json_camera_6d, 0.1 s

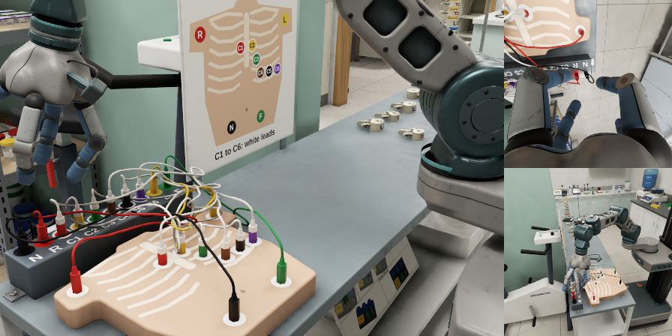R -286 -9 705, -28 90 34, -96 -24 -17, 129, tips 0 -52 158, 33 0 159, 0 96 154, -33 0 159. Base. Camera 459, 0 -92 -39
{"arm": {"position": [-0.286, -0.009, 0.705], "rotation": [0.066, 0.376, -0.924, -0.957, -0.239, -0.165], "gripper": 0.129, "thumb": [0.000, -0.052, 0.158], "index": [0.033, 0.000, 0.159], "middle": [0.000, 0.096, 0.154], "ring": [-0.033, 0.000, 0.159]}, "base": [0.000, 0.000, 0.000]}

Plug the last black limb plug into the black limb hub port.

{"arm": {"position": [-0.240, -0.022, 0.696], "rotation": [0.013, 0.376, -0.927, -0.968, -0.227, -0.106], "gripper": 0.143, "thumb": [0.000, -0.086, 0.158], "index": [0.087, 0.000, 0.157], "middle": [0.000, 0.086, 0.157], "ring": [-0.087, 0.000, 0.157]}, "base": [0.000, 0.000, 0.000]}
